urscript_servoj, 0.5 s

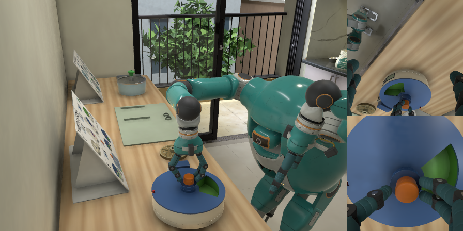R joints 121 27 -68 71 94 -98 -91, 526 64 114, -2 1 -100, -95 30 2, 39, tips 0 -28 145, 12 28 146, -12 28 146. L joints 148 110 -94 123 -59 91 73, 383 308 223, 11 -20 -97, 89 46 1, 126, tips 0 75 145, 12 -74 147, -12 -74 147. Torso joints 383. Base. Camera 953 772 675, -43 -81 -39, -89 46 1
servoj([2.1093, 0.4684, -1.1931, 1.2455, 1.6447, -1.7140, -1.5928]) # right
rq_move(177) # right
set_thumb([0.000, -0.028, 0.145]) # right
set_index([0.012, 0.028, 0.146]) # right
set_middle([-0.012, 0.028, 0.146]) # right
servoj([2.5917, 1.9280, -1.6448, 2.1524, -1.0336, 1.5934, 1.2687]) # left
rq_move(0) # left
set_thumb([0.000, 0.075, 0.145]) # left
set_index([0.012, -0.074, 0.147]) # left
set_middle([-0.012, -0.074, 0.147]) # left
set_torso([0.383])
set_base([0.000, 0.000, 0.0000])

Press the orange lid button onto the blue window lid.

servoj([2.1424, 0.4759, -1.1685, 1.2329, 1.6657, -1.7535, -1.5970]) # right
rq_move(156) # right
set_thumb([0.000, -0.036, 0.145]) # right
set_index([0.012, 0.035, 0.146]) # right
set_middle([-0.012, 0.035, 0.146]) # right
set_base([0.000, 0.000, 0.0001])
